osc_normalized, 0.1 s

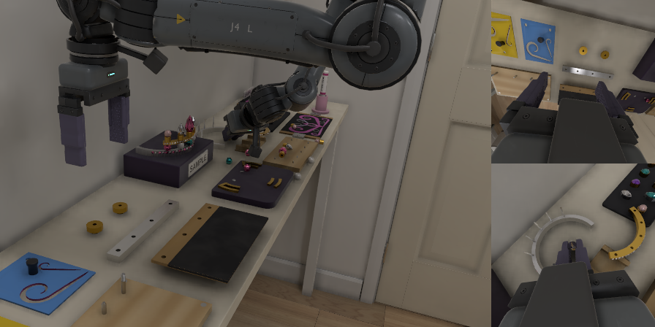R 421 -288 838, 59 -53 -61, -67 -74 -1, 14. L 426 269 991, 0 0 -100, 0 -100 0, 94. Base. Camera 29 817 1247, 27 -88 -38, -94 -33 8

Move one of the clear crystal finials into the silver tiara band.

[0.000, 0.000, 0.000, 0.000, 0.000, 0.000, 0.39, 0.000, 0.000, 0.000, 0.000, 0.000, 0.000, -1.00, 0.000, 0.000, 0.000]
